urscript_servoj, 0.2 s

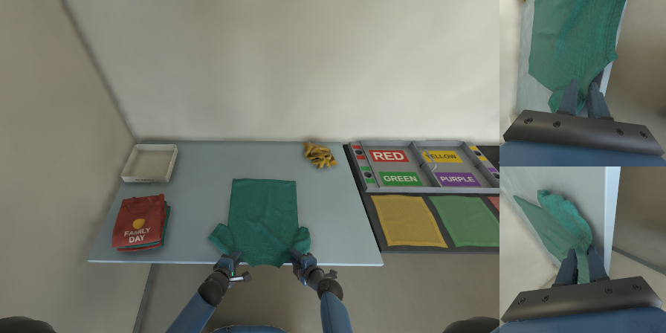R joints 8 -21 88 51 -32 -142, 417 -172 52, 70 31 -64, -67 -1 -74, 22. L joints -29 -19 86 -14 -18 122, 412 50 51, 71 -31 -64, -67 0 -74, 22. Torso joints 822. Base. Head 0 50. Camera 109 0 963, 64 0 -77, 0 -100 0
servoj([0.1399, -0.3684, 1.5369, 0.8824, -0.5526, -2.4819]) # right
rq_move(195) # right
servoj([-0.5062, -0.3231, 1.4994, -0.2431, -0.3065, 2.1352]) # left
rq_move(195) # left
set_torso([0.822])
set_base([0.000, 0.000, 0.0000])
set_head([0.0002, 0.8712])

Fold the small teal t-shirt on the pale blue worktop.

servoj([0.1578, -0.4282, 1.5915, 0.8708, -0.5491, -2.4658]) # right
servoj([-0.5428, -0.3788, 1.5604, -0.3126, -0.3439, 2.1912]) # left
set_head([0.0002, 0.8727])
